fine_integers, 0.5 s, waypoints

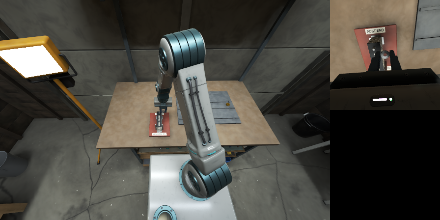R 481 147 121, 0 0 -100, -2 -100 0, 23. Base. Camera -3 148 795, 59 -2 -81, -3 -100 0
48136,14702,12118,-31379,323,-32,2260,0,0,0

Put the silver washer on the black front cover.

46926,17931,11700,-31382,49,-31,1807,0,1,3
